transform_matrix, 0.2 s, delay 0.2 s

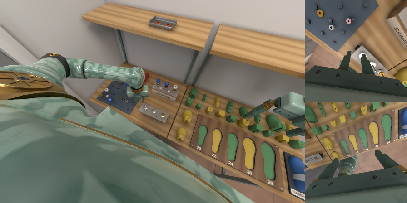R 405 -242 292, 0 0 -100, 0 -100 0, 110. L 327 278 91, 0 0 -100, 60 -80 0, 31. Base. Head 32 59. Camera 94 36 631, 43 27 -86, 54 -84 0
right matrix: 1.000 -0.001 -0.001 0.405 -0.001 -1.000 0.001 -0.242 -0.001 -0.001 -1.000 0.292; gripper: 0.110
left matrix: 0.798 0.603 -0.001 0.327 0.603 -0.798 -0.004 0.278 -0.003 0.003 -1.000 0.091; gripper: 0.031
base: 0.000 0.000 0.000
head: 0.566 1.034

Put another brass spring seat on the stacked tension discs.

right matrix: 1.000 -0.001 -0.001 0.405 -0.001 -1.000 0.000 -0.242 -0.001 0.000 -1.000 0.292
left matrix: 0.586 0.811 0.002 0.317 0.811 -0.586 0.004 0.379 0.004 -0.001 -1.000 0.066
